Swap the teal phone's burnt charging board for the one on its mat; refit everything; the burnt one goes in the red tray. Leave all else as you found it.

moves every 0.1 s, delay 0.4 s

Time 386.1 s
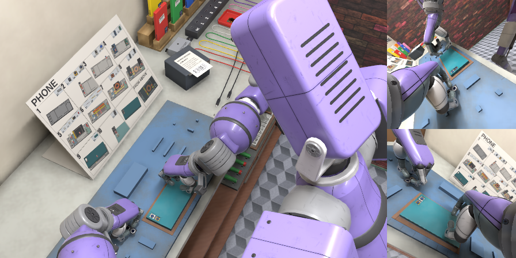C551 R487749397500600500411500546007t518531606i518563608m506544574r490540566e550703450 L456754368501600502442502418004t518468607i518441608m507456566r490460558e467688284

L525503517
L514503509500499500500
L506502503500499500500
hold
hold
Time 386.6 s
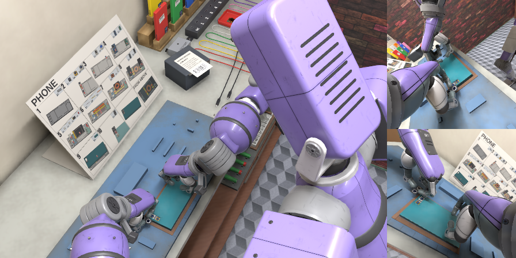C551 R487749397500600500411500546007t518531606i518563608m506544574r490540566e550703450 L468753375502600500446502416004t518468607i518441608m507456563r490458556e466688287

hold
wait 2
L499502500500499500500
L499504500500497500500
L500504500
L500503500
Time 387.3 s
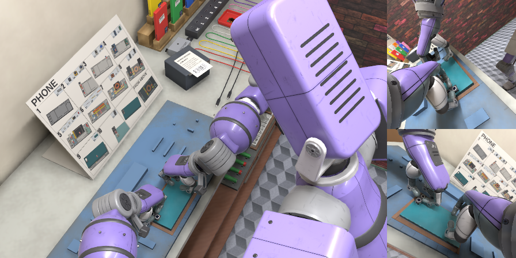C551 R487749397500600500411500546007t518531606i518563608m506544574r490540566e550703450 L472753378503600500447502415004t518468607i518441608m507456563r490457556e465688288

hold
L500501500
L500501500
L500501500
L500501500
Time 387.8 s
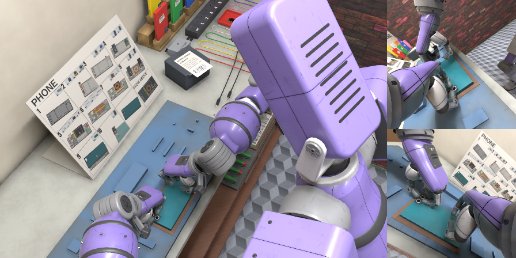C551 R487749397500600500411500546007t518531606i518563608m506544574r490540566e550703450 L471755378503600500449502414004t518467607i518441608m507456563r490457556e466689288

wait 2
Lt500498499i501503499
Lt500500501i500501500
Lt500501500i500499500
Lt500502500i499498500
Lt500503500i499497500
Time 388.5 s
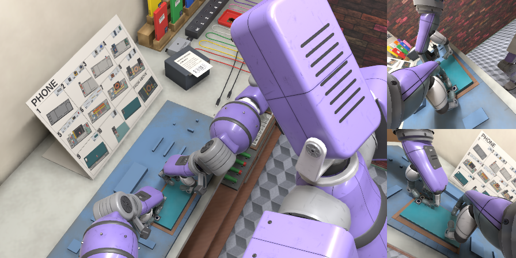C551 R487749397500600500411500546007t518531606i518563608m506544574r490540566e550703450 L471755378503600500449502414004t518467607i518441608m507456563r490457556e466689288

Lt500504500i499495500m500500501
Lt500505500i500493499m500501505r500502504
Lt500503499i500495499m500500506r500501505
Lm500500506r500501506
Lm500500506r500501506
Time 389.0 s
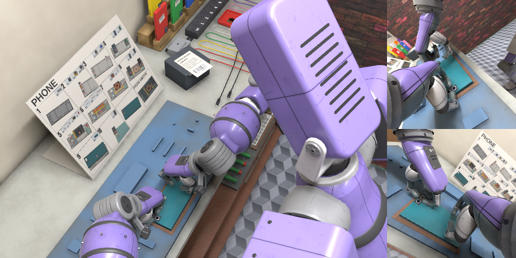C551 R487749397500600500411500546007t518531606i518563608m506544574r490540566e550703450 L471756378503600500449502414006t517469607i518440608m507456563r490457556e466689288

Lm500501505r500501505
Lr500501504
L500499500
L500498500
L500495500
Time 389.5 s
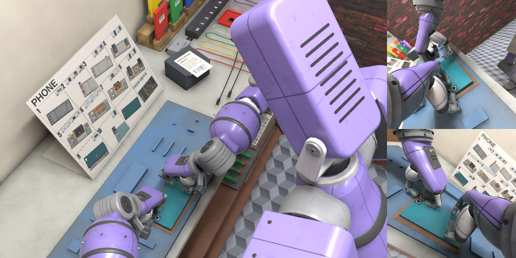C551 R487749397500600500411500546007t518531606i518563608m506544574r490540566e550703450 L471756378503600500449502414014t518473606i518433608m507456570r490459562e466689288

L500492500
R497501495 L499489494500498501500
R490503486 L497486484500495501500m500500501
R483505477 L493485471500490500500
R478506470 L490490459499486500500e513484457
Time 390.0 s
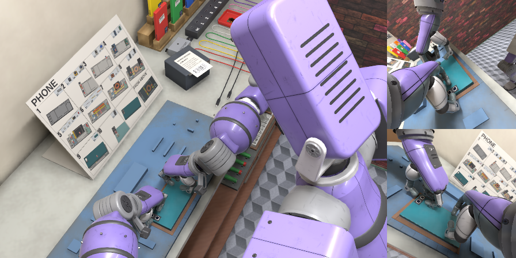C551 R487749397500600500411500546007t518531606i518563608m506544574r490540566e550703450 L471754378503600500449502414013t518473606i518433608m507457574r490460566e466689288

R477507468 L490492455499485501500e517483454
R479506471 L492491460500486501500e518484460
R484505478 L494492470500489500500
R489502487 L496494481500493500500
R494503493 L498497490
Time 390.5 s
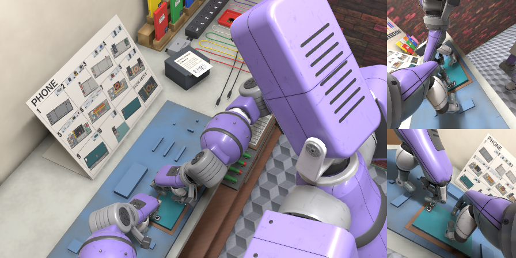C551 R480751388500600500411500546007t518531606i518563608m506544574r490540566e541706442 L469748366501600500461500408013t518473606i518433608m507457574r490460566e469683274

R498505497 L499499496
R500506500
R500505500
R500503500
R500502500
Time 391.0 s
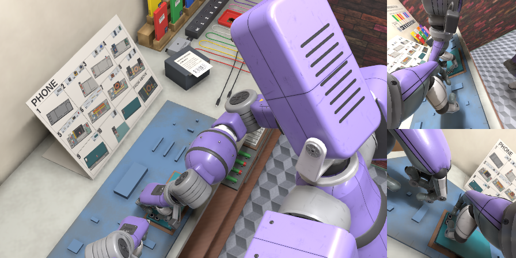C551 R472753378500600500411500546007t518531606i518563608m506544574r490540566e533709432 L465744351500600500478500402013t518473606i518433608m507457574r490460566e476677259

hold
hold
R501503500e499498501
R501506500
R501507500i499500501
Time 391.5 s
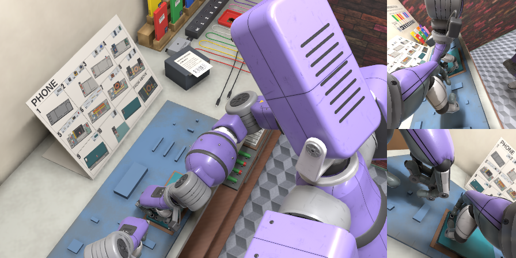C551 R472755377500600500411500546007t518531606i518563607m506544574r490540566e534710431 L465744351500600500478500402013t518473606i518433608m507457574r490460566e476677259

R501508500t500500501
R501509500
R501510500
Ri499500502
Rt501499502
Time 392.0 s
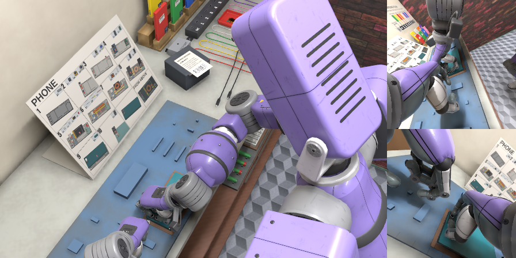C551 R472755377499600499411499546007t517531606i518563607m506544574r490540566e534709432 L466744351500600500478500402013t518473606i518433608m507457574r490460566e476677259

Ri499500503
hold
R501510500i499501503
R501510500t501499502
Rt501496503i498505503 L499499500500499500500t499503500i499497500
R501507500t500489503i497511503 L496494498500495500500t499509501i499491500
R501504500t500482502i497520502 L493489496500490500500t498512503i498487503
R501500500501499499500t497476504i495526504 L490484494500486500500t498510503i498490503
R500496501t498484502i495525503 L489481493500484500500
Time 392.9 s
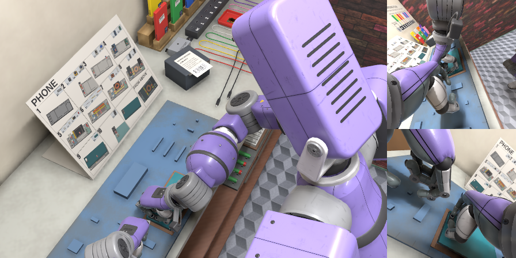C551 R472756377498600499411499546007t517531606i518563607m506544574r490540566e534709432 L466744351500600500478500402013t517473606i518433608m507457574r490460566e476677259

R500492501t498493502i498507502 L492485495500488500500
R501488501t500501501i501495500 L496493497500494500500
R504483507t500504500i501491500 L498497499500497500500
R508478515i501494499e504488516
R516481528e514487526
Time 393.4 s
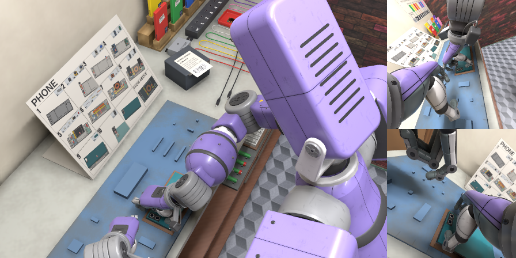C551 R472754377500600500411500546042t515509609i514589611m506544574r490540566e533709432 L461736348500600500500500400033t515486609i515420611m507457574r490460566e479674255

R522486538t500501500e526489533
R524486541e532488535
R523484540e533485533
R520484535500501499500e530484528
R517485529
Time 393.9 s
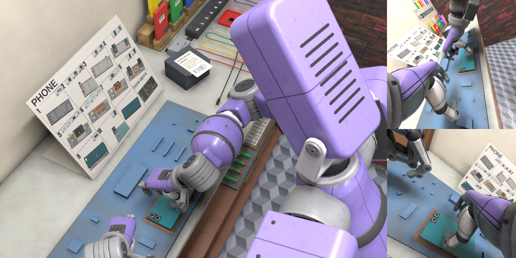C551 R478745387499600500411499546034t515513610i515581610m506544574r490540566e536705439 L461735348500600500504500400033t515486609i515420611m507457574r490460566e480673254

R512488521
R507493513
R503497506
hold
hold
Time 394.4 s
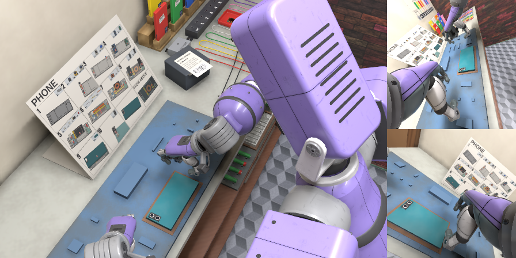C551 R489736406500600500411500546034t515513610i515581610m506544574r490540566e553697455 L461735348500600500504500400033t515486609i515420611m507457574r490460566e480673254

hold
hold
hold
hold
hold
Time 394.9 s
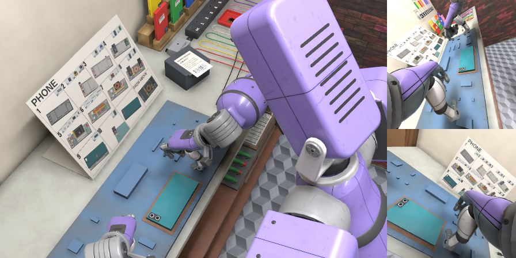C551 R490735408500600500411500546034t515513610i515581610m506544574r490540566e557695458 L461735348500600500504500400033t515486609i515420611m507457574r490460566e480673254

hold
hold
hold
hold
hold
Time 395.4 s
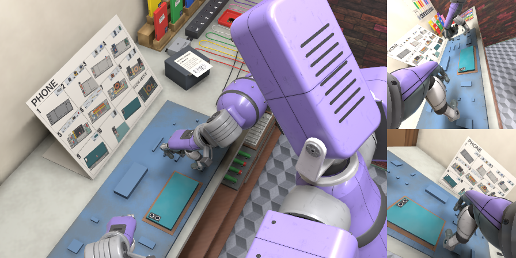C551 R490735408500600500411500546034t515513610i515581610m506544574r490540566e557695458 L461735348500600500504500400033t515486609i515420611m507457574r490460566e480673254

done
